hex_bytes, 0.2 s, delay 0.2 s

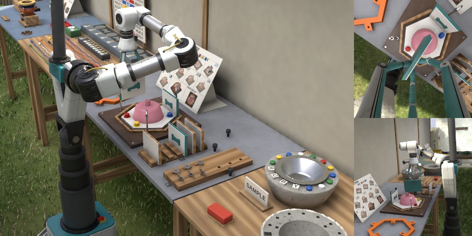R -224 907 2083, 0 100 -1, 64 -1 -77, 21, tips 0 -11 199, 17 9 199, -18 9 199. Base. Camera 1138, 0 47 88, 100 1 0

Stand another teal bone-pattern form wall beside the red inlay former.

85B75998E7FF7FD735F6B800800800800800800800800800800800800
